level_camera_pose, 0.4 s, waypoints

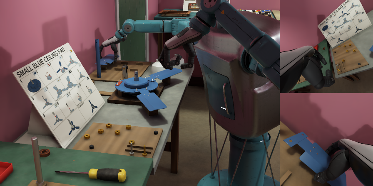R -190 560 2010, -10 99 3, -97 -11 24, 72, tips 15 3 124, 21 90 125, 4 89 125. L 107 343 1079, 0 100 0, 100 0 9, 11, tips 18 -28 106, 17 -66 108, 6 -43 74. Base. Camera 616, -1 36 93, 100 2 0
R452640752490599503403489524072t500500500i500500500m500500500 L527586520500600500600500509011t500500500i500500500m500500500 B500500500

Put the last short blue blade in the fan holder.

R470629733490599500401490496057t499508501i500495501m500497500 Lt500500501
